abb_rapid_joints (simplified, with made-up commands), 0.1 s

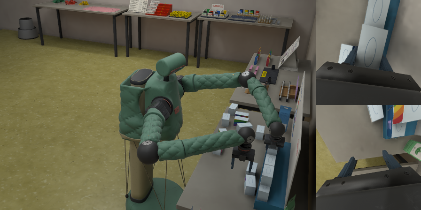R joints 125 77 -115 111 -80 95 -57, 655 -529 249, 0 0 -100, 100 0 0, 80. L joints 109 -5 -111 69 -74 98 155, 814 -206 196, 2 40 -91, 100 -6 0, 55. Torso joints 602. Base. Camera 679 -1992 1334, -29 84 -46, 94 33 1
T_ROB_R: MoveAbsJ [125.2,76.8,-115.4,111.0,-80.2,95.3,-56.9], v10, fine, tool0;
T_ROB_R: g_MoveTo 79.5;
T_ROB_L: MoveAbsJ [108.7,-5.3,-110.9,68.9,-74.4,98.1,154.5], v10, fine, tool0;
T_ROB_L: g_MoveTo 54.5;
Set_torso [602.4];
Set_base [0.0,0.0,0.0];

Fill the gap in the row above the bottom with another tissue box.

T_ROB_L: MoveAbsJ [107.8,-5.4,-111.4,69.2,-75.0,97.2,155.0], v150, fine, tool0;
T_ROB_L: g_MoveTo 53.2;
